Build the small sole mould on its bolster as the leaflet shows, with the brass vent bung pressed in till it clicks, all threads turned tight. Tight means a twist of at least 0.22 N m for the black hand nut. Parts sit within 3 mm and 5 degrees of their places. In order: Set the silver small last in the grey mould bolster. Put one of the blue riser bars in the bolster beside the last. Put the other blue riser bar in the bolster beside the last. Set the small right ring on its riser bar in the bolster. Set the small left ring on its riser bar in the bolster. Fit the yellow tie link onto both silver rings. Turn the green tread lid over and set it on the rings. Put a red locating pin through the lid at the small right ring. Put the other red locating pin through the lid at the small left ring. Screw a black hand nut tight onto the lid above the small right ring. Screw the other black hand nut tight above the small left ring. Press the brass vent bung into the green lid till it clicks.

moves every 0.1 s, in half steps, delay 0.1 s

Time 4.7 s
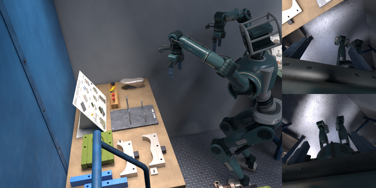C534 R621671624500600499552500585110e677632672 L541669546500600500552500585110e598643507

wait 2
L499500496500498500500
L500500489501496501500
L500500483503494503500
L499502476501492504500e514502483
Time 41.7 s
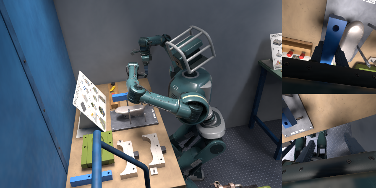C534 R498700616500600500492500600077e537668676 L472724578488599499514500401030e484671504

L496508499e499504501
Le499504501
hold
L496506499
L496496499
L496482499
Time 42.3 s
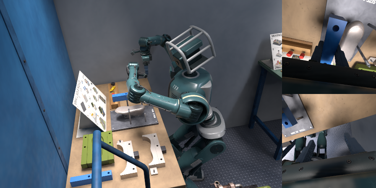C534 R498700616500600500492500600077e537668676 L472724578487599498515500401030e484671504

L496470499
L496462499
L496462499
L496464499
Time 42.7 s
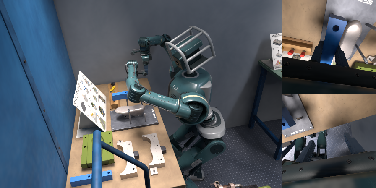C534 R497700616500600500492500600077e537668676 L472720578489599498515499401030e485670504

L497476500e507484499
L501490501e504492499
Le503496500
hold
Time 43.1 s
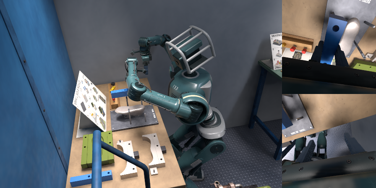C534 R497700616500600500492500600077e537668676 L472716578488599498515500401030e486668504

hold
L501502501
L501510501500502500500
L503516500
L500516500
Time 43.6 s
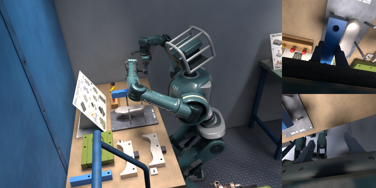C534 R497700616500600500492500600077e537668676 L472717579489599498514499401030e485669505

L500520500
L499524499
L497516500e499502499
L497506500e500498500
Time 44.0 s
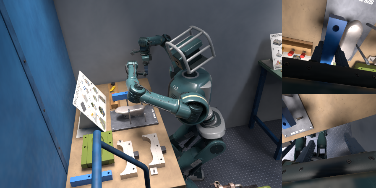C534 R497700616500600500492500600077e537668676 L472722579490599498514500401030e484671504

Le501496499
L497498497
L499498496
L500498497
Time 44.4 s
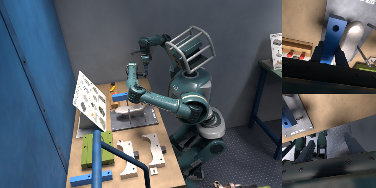C534 R497700616500600500492500600077e537668676 L472724579489599498514500401030e484671504

L500498500
L500496503
L499496504
L497496503500500503500
